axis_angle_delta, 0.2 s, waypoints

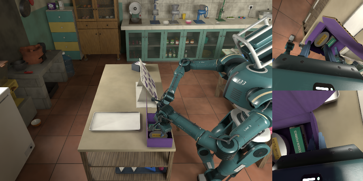R 553 -125 44, 42 -1 -91, 0 -100 1, 9. L 544 140 174, 8 -29 -95, 44 -85 30, 44. Base. Camera 649 920 980, 3 -83 -55, -100 -3 -1

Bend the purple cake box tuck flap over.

right position: 0.0 0.0 0.0; rotation: -0.92 0.33 -0.22 0.3; gripper: 0.0
left position: 0.9 0.7 2.6; rotation: -0.59 0.59 0.56 16.2
base: 0.0 0.0 0.0
